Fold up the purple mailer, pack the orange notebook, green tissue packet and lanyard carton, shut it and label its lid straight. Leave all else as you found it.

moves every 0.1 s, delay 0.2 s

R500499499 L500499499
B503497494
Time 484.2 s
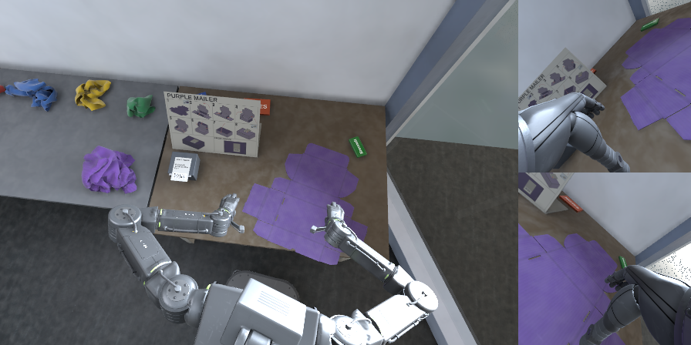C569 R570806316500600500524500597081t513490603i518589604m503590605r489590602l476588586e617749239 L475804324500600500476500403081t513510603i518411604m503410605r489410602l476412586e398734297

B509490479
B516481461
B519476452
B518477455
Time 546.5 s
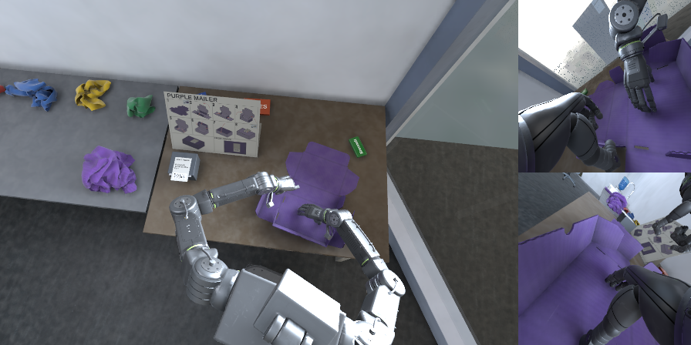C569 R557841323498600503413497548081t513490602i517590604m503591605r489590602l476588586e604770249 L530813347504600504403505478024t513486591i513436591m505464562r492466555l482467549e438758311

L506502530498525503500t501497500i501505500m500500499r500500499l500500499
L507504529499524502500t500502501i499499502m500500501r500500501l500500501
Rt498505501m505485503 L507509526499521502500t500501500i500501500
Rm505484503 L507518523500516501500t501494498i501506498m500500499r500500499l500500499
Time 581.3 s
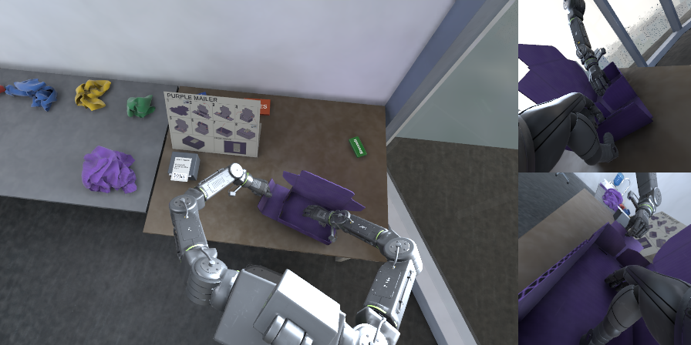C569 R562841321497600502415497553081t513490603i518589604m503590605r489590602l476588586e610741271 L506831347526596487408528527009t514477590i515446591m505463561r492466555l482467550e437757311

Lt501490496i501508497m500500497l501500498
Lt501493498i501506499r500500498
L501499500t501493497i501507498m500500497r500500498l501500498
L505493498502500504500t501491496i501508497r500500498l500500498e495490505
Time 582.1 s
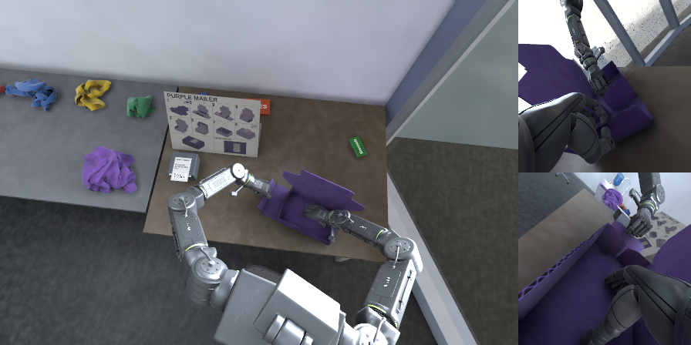C569 R562841321497600502415497553081t513490603i518589604m503590605r489590602l476588586e610741271 L508829346521597490407523527000t515468589i518456589m505463555r492466550l482467545e436755312

L531469486508500516500
L535471483509500517500
L539475482509500517500i502512491r500499499l500499499e525474524
L542481480509500517500
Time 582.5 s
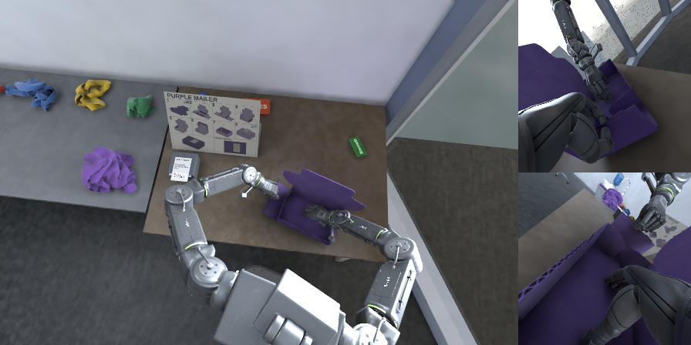C569 R562841321497600502415497553081t513490603i518589604m503590605r489590602l476588586e610741271 L515820342505600497404506529000t514468589i517456591m505462553r492466548l482466544e435747317

L543487480509499517500
Rt502503500 L542493480508499516500
L538497482507499514500
Rt502504501 L521499490
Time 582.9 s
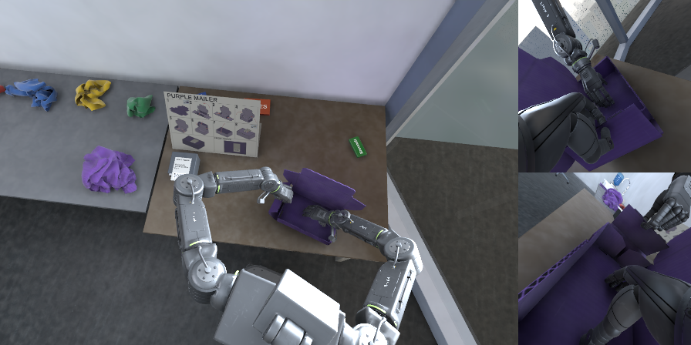C569 R562841321497600502415497553081t513490603i518589604m503590605r489590602l476588586e610741271 L526815337487599507405485529000t514468589i516456591m505462552r492465547l482465543e443740324

Rt502503501 L501500500501500502500
L481501510498500495500
R500508498 L467502517496500491500
L461507520495500489500
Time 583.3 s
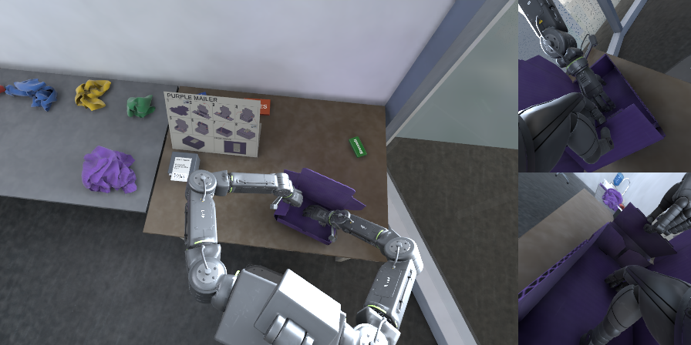C569 R562841321497600502415497553081t513490602i518589604m503590605r489590602l476588586e610741271 L532814334478597512407475528000t514468589i516456592m505462552r492465547l482465543e453739327

L461511520495499489500t502491496i502510493r500499500
L471511515496499492500t501497499i501504498e477503490
Lt500501500i500499500r500501500
Rt502504501 Li500498500r500501500
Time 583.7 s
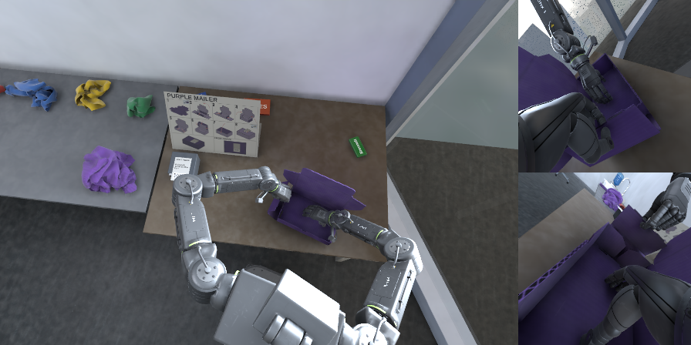C569 R562841321498600502415497553081t513490602i518589604m503590605r489590602l476588586e610741271 L521816339488599507405487529000t514468589i516456591m505462552r492464547l482465543e443740324

Lt499502499i499497500
Lt499503499i499497500
Lt500506500i499493500m500500502r500500501l500500501
Lt500506501i499493500m500501505r500502502l501502502
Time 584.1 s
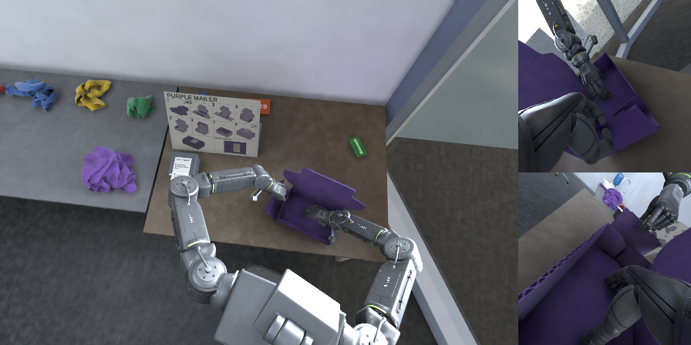C569 R562841321498600502415497553081t513490603i518589604m503590605r489590602l476588586e610741271 L518818341491599505405490528000t514470589i516454591m505462552r492465547l482465543e439740322

Lt501504501r500501505l500502504
Lt501501501m500500505l500501503
L500499500t501503501i500496500m500500505r500500503
L502492499499500499500l500500501
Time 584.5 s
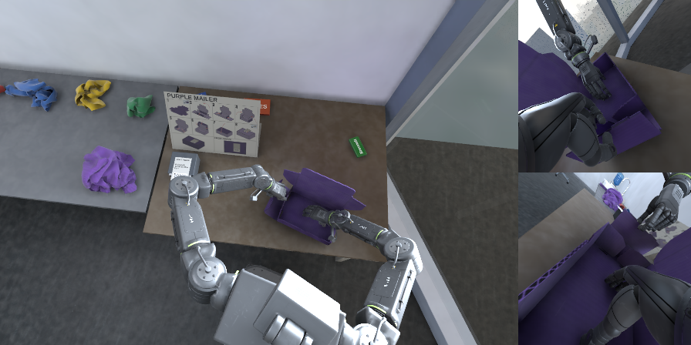C569 R562841321498600502415497553081t513490603i518589604m503590605r489590602l476588586e610741271 L518818341491599505405490528008t514476590i515447591m505463557r492466551l482467546e439740322

Rt502503500 L504483498m500501503r500500502l500500501
L506475497499500498500t499504500i499495500r499500503l500500503
L506473497499501497500t499504500i499496500m500500501
Rm499495502 L505479498
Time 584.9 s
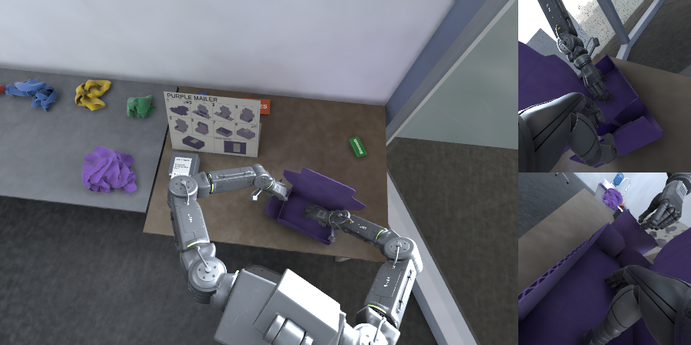C569 R562841321498600502415497553081t513490602i518589604m503590605r489590602l476588586e610741271 L519815340492600504404491528012t515478591i515443591m505463562r492466554l482467547e439739322

hold
L501496499499500500500
hold
hold
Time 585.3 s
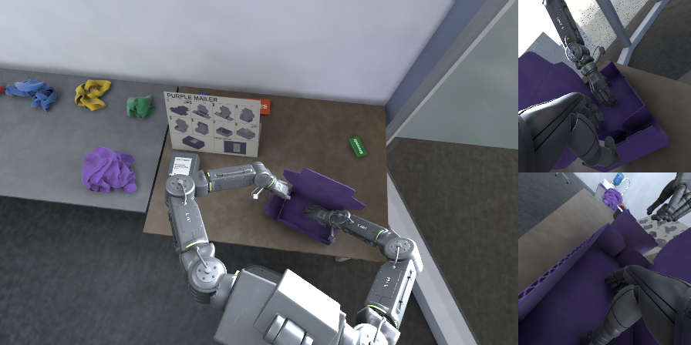C569 R562841321498600502415497553081t513490602i518589604m503590605r489590602l476588586e610741271 L520809340494600504404493529018t514482591i514439591m505463562r491466556l482467550e437737322

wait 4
Rm499494501
hold
hold
hold
Rm499494502
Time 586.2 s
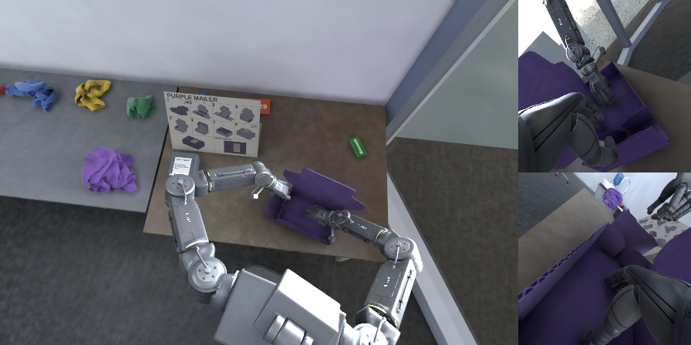C569 R562841321498600502415497553081t513490602i518589604m503590605r489590602l476588586e609741271 L520809340494600503404493529018t514482591i514439591m505463562r491466556l482467550e437737323

hold
hold
Rm499494503
hold
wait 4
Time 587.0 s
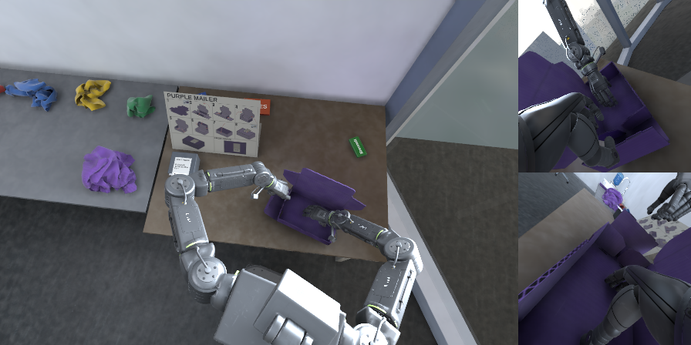C569 R562841321498600502416497553081t513490602i518589604m503590605r489590602l476588586e610741271 L520809340494600503404493529018t514482591i514439591m505463562r491466556l482467550e437737323

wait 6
Rm499493502
hold
hold
Lt500501502i500498503m500500502
Lt501506508i500491510m499498513r500501505l501501502
Lt501517513i501481513m498485532r499496527l502504514
Lt501524510i502479509m498459538r498470545l499488535
Lt500521505i504484503m499452527r499445538l494459537
Lt498512500i503493500m500466510r500449518l493447521
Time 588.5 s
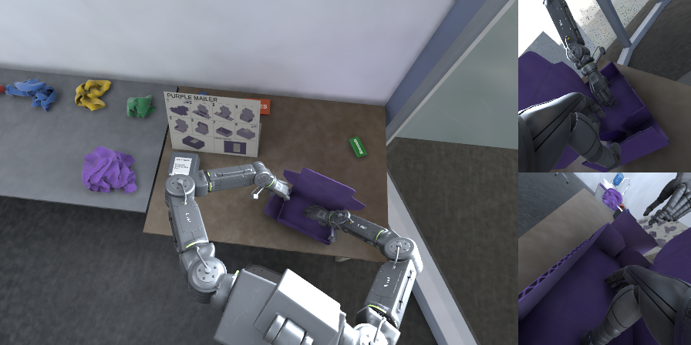C569 R562841321497600502415497553081t513490602i518589604m503590605r489590602l476588586e610741271 L520809340494600503404493529031t514489599i514428602m504461578r490468565l483469554e437737323

Lt498505499i502496499m500482501r498474502l494459502
Lr499489498l499480494
Ll500492496
L500499501500499499500t500498501i500501501m500502500r500500499l501499499
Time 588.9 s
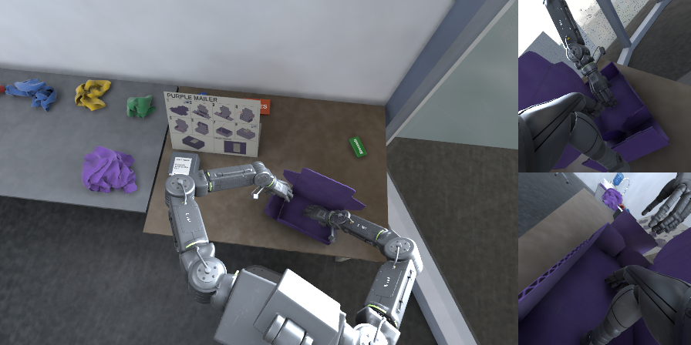C569 R562841321497600502415497553081t513490602i518589604m503590605r489590602l476588586e610741271 L520809340494600503404493529081t513510603i517412605m503413605r490414603l475417589e437737323

L495497502500493495500
L488494504499487491500t500494501i500503501m500502500l500502501
L483492505499482488500t500496501m500499500r500504500
Rm498493502 L480491506499480486500t500495501i500504501m500501500r500506500l500501501
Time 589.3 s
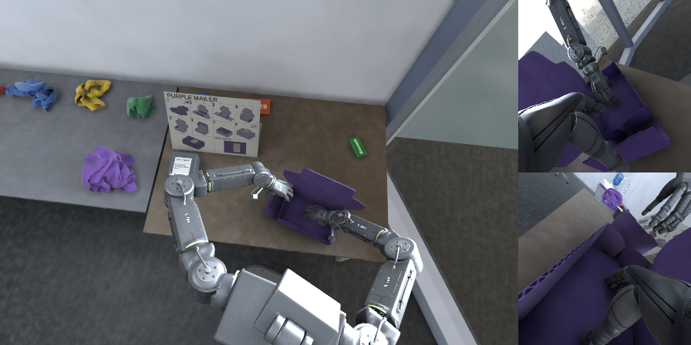C569 R562841321497600502415497553081t513490602i518589604m504590605r489590602l476588586e610741271 L520808340496600503403495526081t513509604i517414605m503413605r490413602l477417588e437737322

L480492506499479486500t500501500i500501500m500502500r500503500
L481493506499478486500t500499500i500502500m500504500r500505500l500502501
L482496506500478486500t500498500i500502500m500505500
L484498506501477486500i500503500m500505500r500504500l500503501
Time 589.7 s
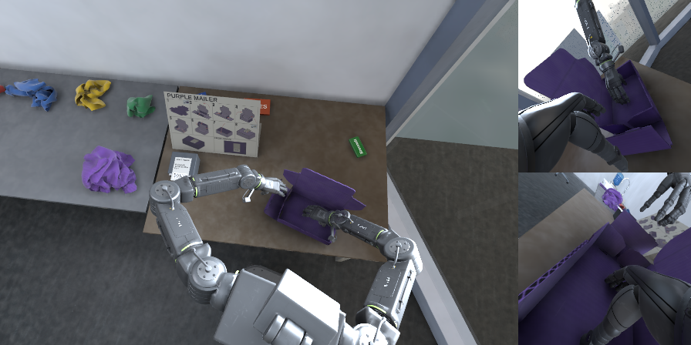C569 R562841321497600502415497553081t513490602i518589604m503589605r489590602l476588586e610741271 L514805342510600502401510505076t513505605i517417606m503414605r490418602l477419589e426736317

L485501506502477487500t500497500i500503500m500505500
L487503506503478487500t500497500m500505500r500502500
Rm499494502 L490505505503479487500t500497500i500502500
L492507504504479487500t500497500i500502500
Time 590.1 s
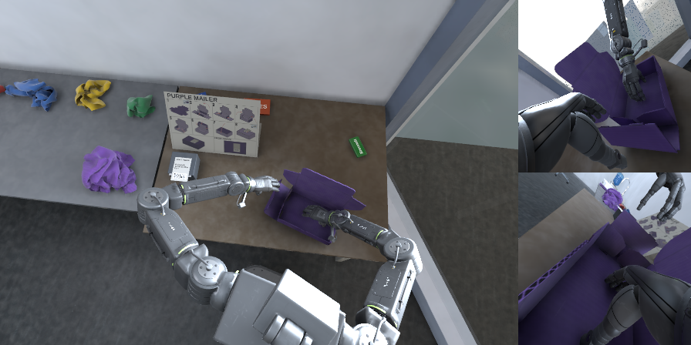C569 R562841321497600502415497553081t513490602i518589604m503589605r489590602l476588586e610741271 L510805344521598506404522483069t513502605i517420606m503420605r490422602l477422590e418735311

L494510504505478488500
L493512506506477488500t500497500m500502500
L490514508506476489500t500501500i500499500m500501500
L489515509506475489500t500497500i501500500m500501500
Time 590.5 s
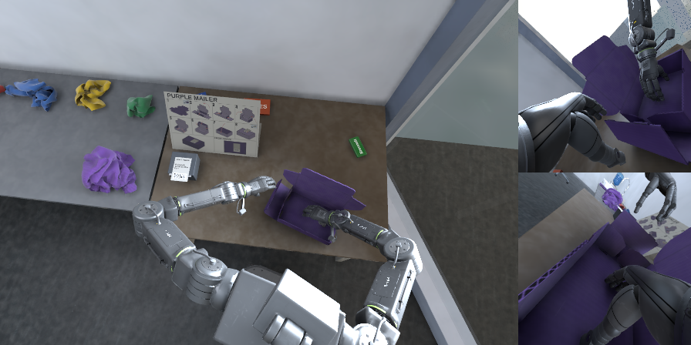C569 R562841321497600502415497553081t513490602i518589604m503589605r489590602l476588586e610741271 L508807345533593517415537462062t513498605i517423606m503423605r490423602l477422590e413743302

L489520508507475490500t500487500i500506500m500503500
L491526506507475490500t500502500i500499500m500499500
L495539502507477491500t500494500i500503500m500501500
L500550498507480493500t500507499i500498499m500498500l500502501
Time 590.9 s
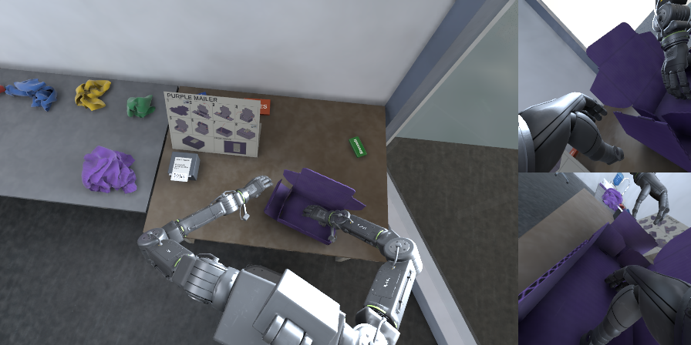C569 R562841321497600502415497553081t513490602i518589604m503589605r489590602l476588586e610741271 L506811348538587531432550446053t513491605i518425606m503426605r490423602l477422590e414762284

L508552493505486496500
L515544490503492498500l500501500
L520525489l500499500
L522507489501499500500
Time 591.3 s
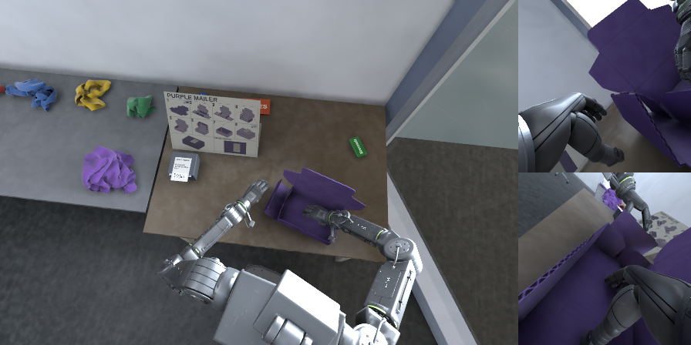C569 R562841321498600502415497553081t513491602i518589604m503590605r489590602l476588586e609741271 L506824348538581544448558438060t513496605i517424605m503424605r490423602l477423591e428780264

L523495489501501500500l501500500
Rm500494501 L525489488501502499500l501500500
L525487487502506498500l500499500
Rt502503501m500494502 L525486487502509498500
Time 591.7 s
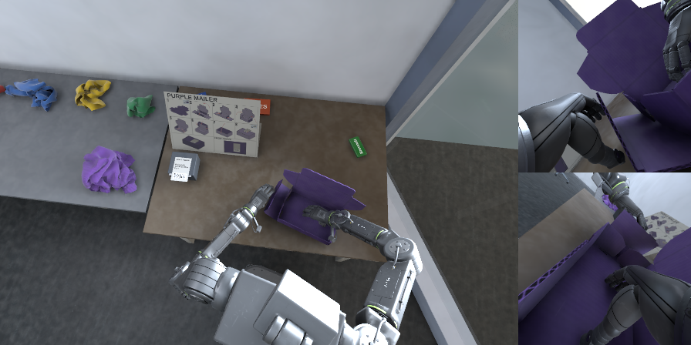C569 R562841321498600502415497553081t513491602i518589604m503590605r489590602l476588586e609741271 L512827345538580546449559438061t513498604i517423605m503424605r490423602l477423591e437784258

L525487487502513498500
L526489486501516499500
L526492486500520500500
L524495486499522500500
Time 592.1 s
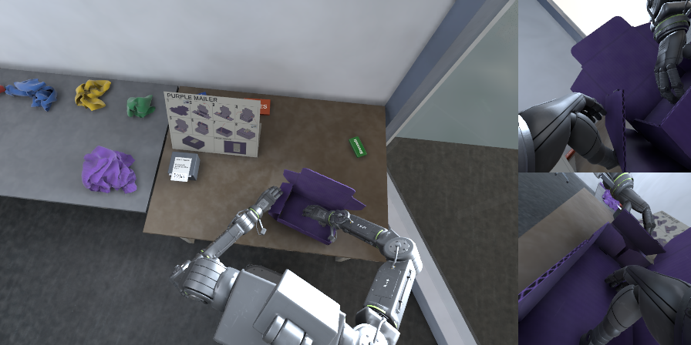C569 R562841321498600502416497554081t513490602i518589604m504589605r489590602l476588586e609741271 L520823341543579544444562444062t511498604i517423605m503424605r490423602l477422591e437784259

L520498488499524501500t502500501
Rm499494502 L515500490498525502500t503499501
L510501493498526504500
L506502495497526505500t504498500
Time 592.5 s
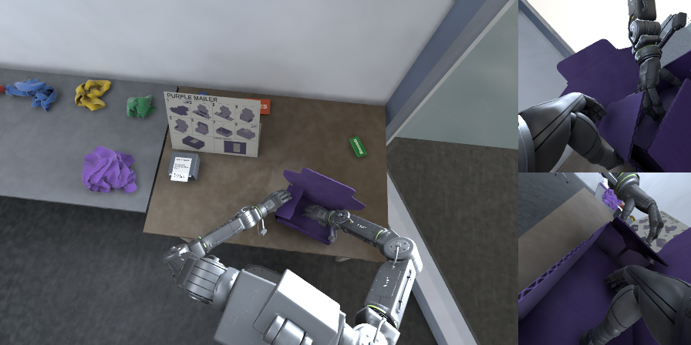C569 R562841321498600502416497554081t513491602i518589604m504590605r489590602l476588586e609741271 L528821336552579533433561459063t511499604i517423605m503424605r490423602l477422591e431779273

L503502496497525507500
L502503497497525508500t504499500
L502503498498524509500
L503503499498524511500t504498500
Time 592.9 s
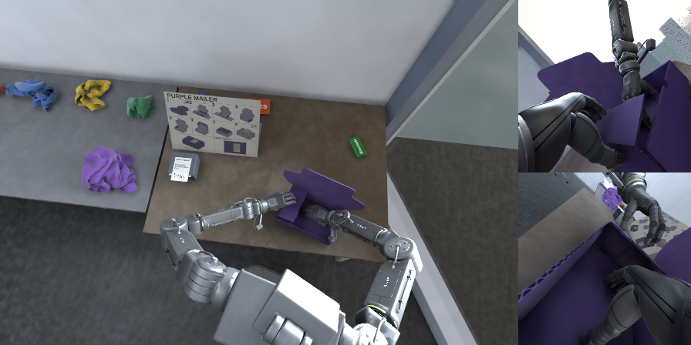C569 R562841321498600502416497553081t513491602i518589604m504589605r489590602l476588586e609741271 L531822334555582516421557478062t511498604i517423605m503424605r490423602l477422591e428767295

L503503500498524512500t504498500
L504503500499523513500t502499500i500501500r500502500l500501501
L505504502500522515500t500493501i500504501m500502500r500507500l500506501
L506504503501520517500t499489501i500506501m500503500
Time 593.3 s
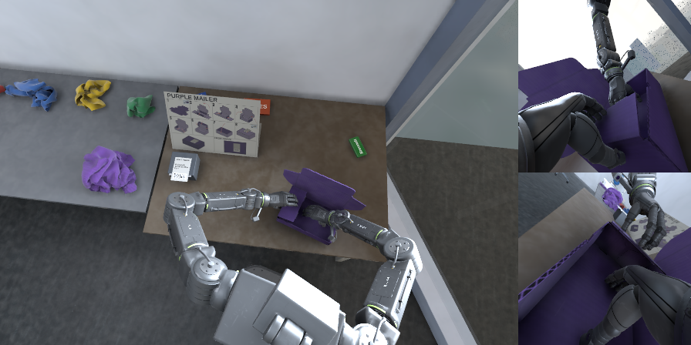C569 R562841321498600502416497553081t513491602i518589604m504589605r489590602l476588586e609741271 L532823333548588502412548498062t514498604i517423605m503424605r490423602l477422591e434753313

L506505505503519519500t499491500
L507505505504518520500i500503500
L507506506504517520500t499494500i500502500m500502500r500502500l500501500
L507506507505515519500t499494500i500503500m500503500r500503500l500503500
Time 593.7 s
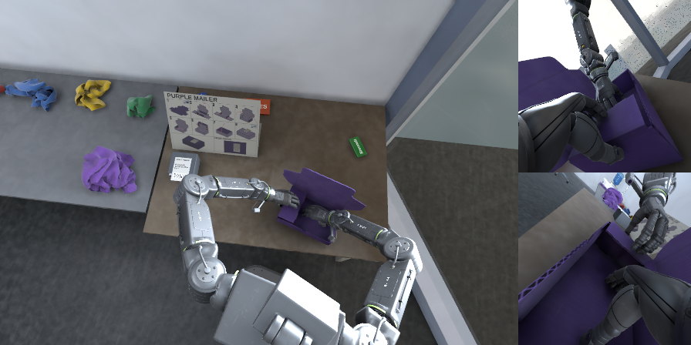C569 R562841321498600502416497553081t513491602i518589604m504589605r489590602l476588586e609741271 L532824334532595494407533518053t514493605i517428606m503426605r490430602l477428592e446741324

Rm499495503 L506506508506513518500t500492499i500505499m500504499r500504500l500503500
L505506508506511517500t500491499i500505499m500504499l500503500e545480508
L504505506505508513500t500490498i500507499m500505499r500504500l500504500e532488504
L502504505503505509500t500489499i500507500m500506500r500505500l500505500e518494501
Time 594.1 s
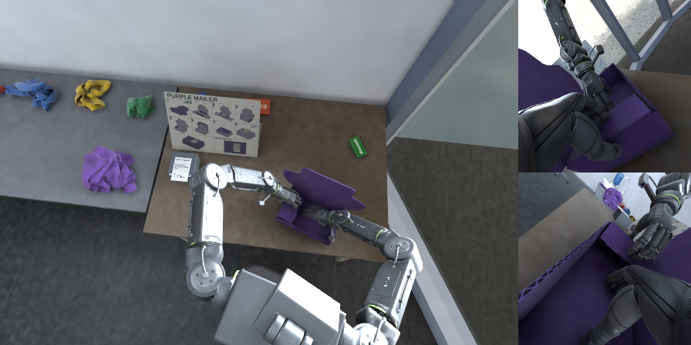C569 R562841321498600502416497553081t513491602i518589604m504590605r489590602l476588586e609741271 L533826336512599496407513534045t513488605i517432605m503430605r490433602l477431592e461731330

Rt502502500 L501504503502503505500t500489498i500507499m500506500r500505500l500505500
L500504502501502503500t499488498i500507499m500505500r500504500l500504500
Rm498494501 L500504502501502502500t499487498i500507499m500505500r500504500l500504500
L500504501t499487497i500507499m500505499r500504500l500503500e501505499
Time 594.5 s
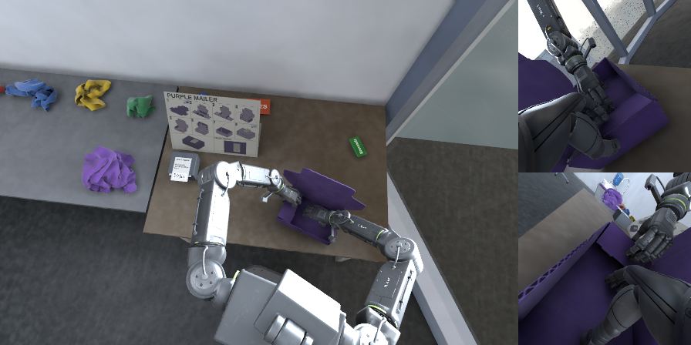C569 R562841321497600502416497553081t513491602i518589604m504590606r489590602l476588586e610741271 L533828338502600499408502539031t515481604i517439605m503436605r490439602l477437592e468728331

Lt499487497i500508499m500505499r500504500l500504500e500506499
Lt499486496i500508498m500505499r500504500l500504500
L503502499t498491498i500505499m500503500
Rm499495502 Lt498495499i500502500m500501501l500502500
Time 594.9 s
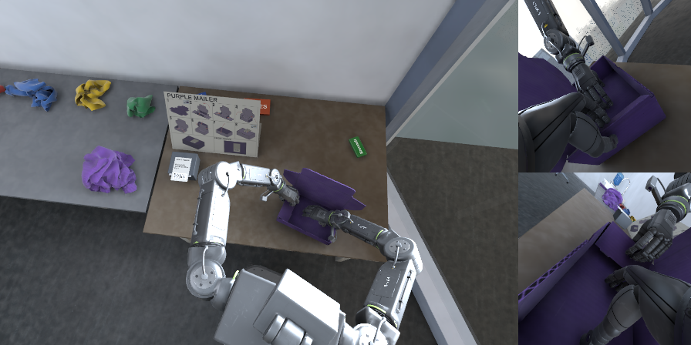C569 R562841321498600502415497553081t513490602i518589604m503589605r489590602l476588586e610741271 L532828339500600500408500540020t515476603i518444604m503442604r490443602l477442592e469728331

Lt498499500i500499501m500499501
Lt498500501m500498501
Lt498501500i500498500
Lt499501500i500498500
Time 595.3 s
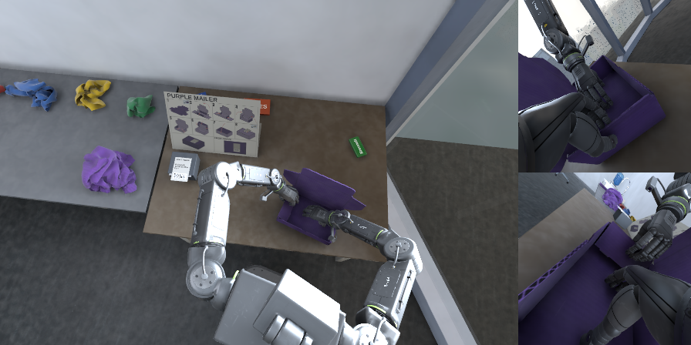C569 R562841321498600502415497553081t513491602i518589604m503590605r489590602l476588586e610741271 L532828339500600500409500540020t514476604i518445605m503443605r490445602l477444592e468729331

Lt499501500m500499500r500499500
hold
hold
L499504500506500498500t500499500i500499500
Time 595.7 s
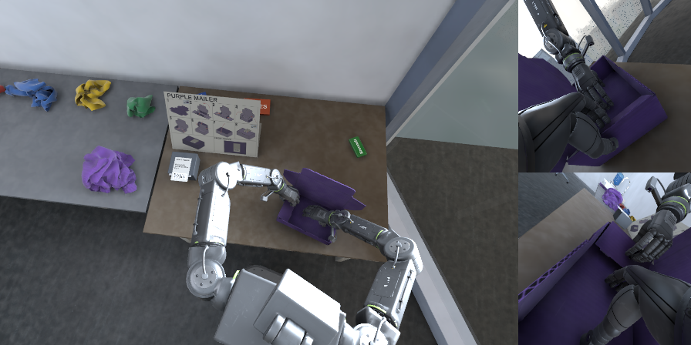C569 R562841321498600502415497553081t513491602i518589604m503590605r489590602l476588586e610741271 L533828339501600500409500541025t513480604i518443605m503441605r490444602l477444592e469729331

L498508502511501495500t500499500i500500501m500502500l500497500
L497511503516501493500t501489498i500503500l500500499
Rm499494502 L497512504518501492500t502483495i499507498m500503499r500501500l500501500
L497511504518500491500t501490498i500504499
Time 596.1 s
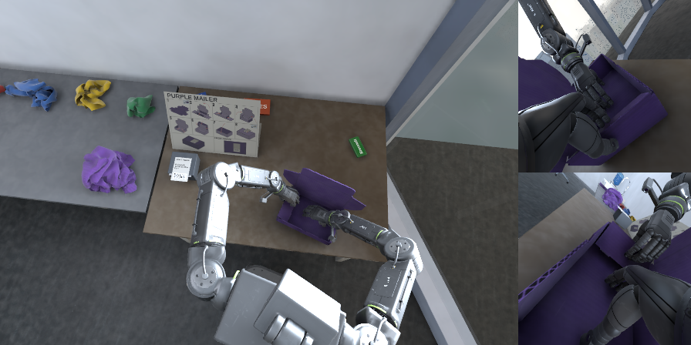C569 R562841321498600502415497553081t513491602i518589604m503590605r489590602l476588586e610741271 L532829339502600504409500541027t512481604i518442605m503441605r490444602l477444592e467729331

L498511504517501491500t500492498i500506499m500504499l500502500
L499510504516500492500t500492498i500507498r500502500
L499510504514500493500t500491498i499509498
L499509504514500494500t500490497
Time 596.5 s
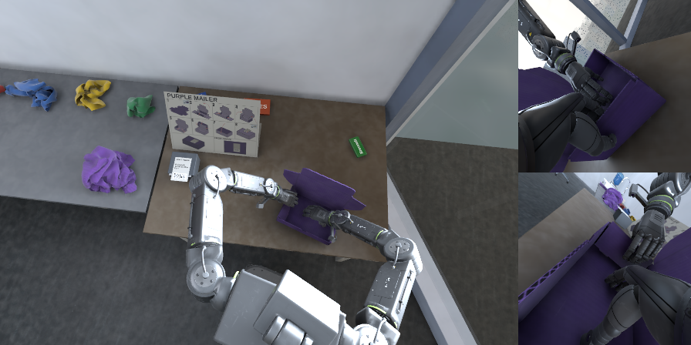C569 R562841321498600502416497553081t513491602i518589604m503590605r489590602l476588586e609741271 L532832340512597522409501542019t513474603i518442605m503443604r490444602l477445592e461734329

L499508504513500494500t500489497i499509498m500503499r500502499
Rm500493502 L499508504513499494500t501488496m500503499
L500508504513499494500
Rt503502501 L501508504513499494500t501486496i500511498m500504500
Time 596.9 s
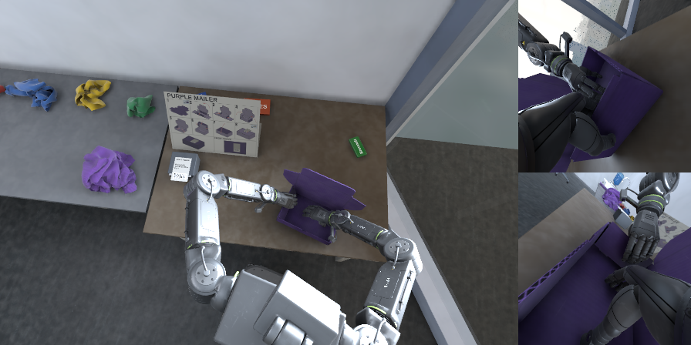C569 R562841321498600502416497553081t513491602i518589604m503590605r489590602l476588586e609741271 L532834341520591538410502543017t513473603i517443605m503444604r490446602l477446591e455739327

L501508504512500495500
Lt501485495i500511497m500504499
L500505504505500498500t501484494i500511496r500502500
L501504504t502482493i499513496m500506498l500502500
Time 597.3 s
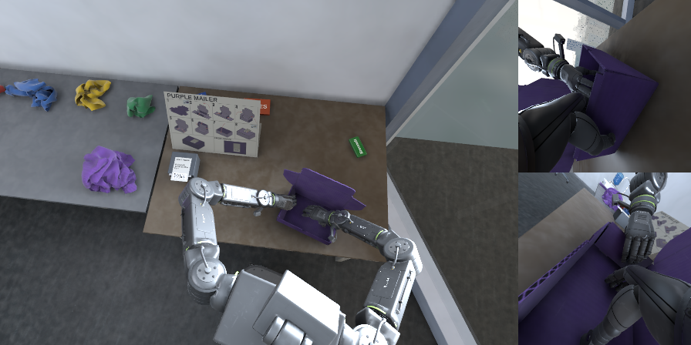C569 R562841321498600502416497554081t513491602i518589604m503590605r489590602l476588586e609741271 L532835342525584548409502542015t513472603i518445605m503445604r490447601l477446591e449746323

hold
Lt502481493i499514496r500502499
Lt503480492r500503499
Rm501494502 Lt503478491i500515495m501506498
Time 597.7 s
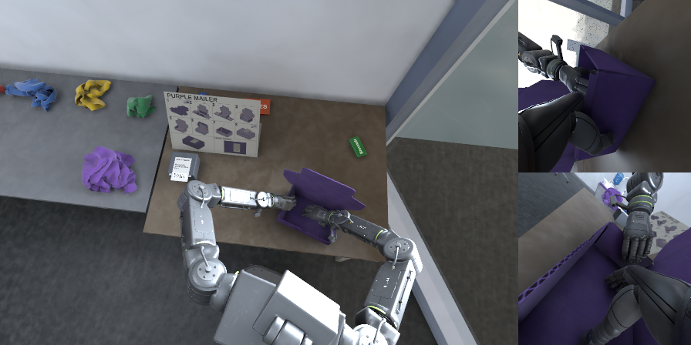C569 R562841321498600502416497554081t513491603i518589604m503590605r489590602l476588586e609741271 L532835342526582551410502543012t512471603i517446604m503446604r490447602l477447591e447748321

Lt503477490m501507498
Rt503502500
Lt503476489i499516494r500503499
Lt503475488
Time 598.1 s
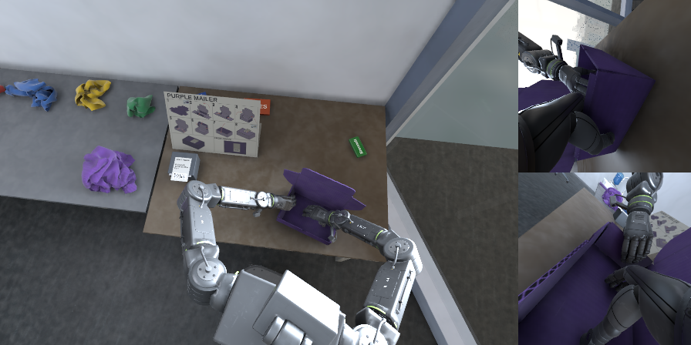C569 R562841321498600502416497554081t513491603i518589604m503590605r489590602l476588586e609741271 L532835342526582551410502543011t512470603i518447604m504447604r490448601l477448591e447748321

hold
Lt504473487i499517494m500507497r501503499
L502505503t503478491i499513496m500506498
L501508503t503483494i500510497m500505498r500502499
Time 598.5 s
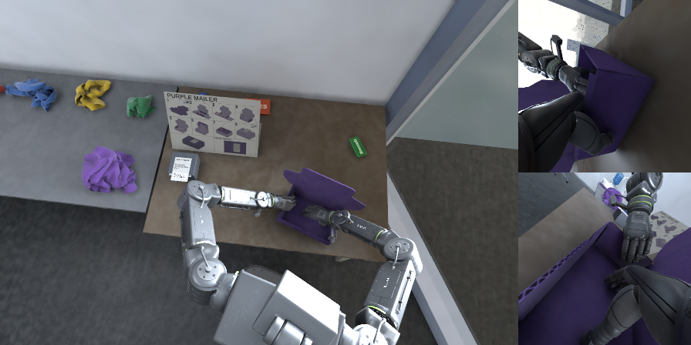C569 R562841321498600502416497554081t513491602i518589604m504590605r489590602l476588586e609741271 L532835342526582551410502543010t512470602i518447604m504447604r489448601l477448591e447748321

L501512503t502486495i500508497m500504498
L501515503t502488496i500507498m500503499r500501500
L500517502t503489497m500502500
L500516501t503490497m500501500
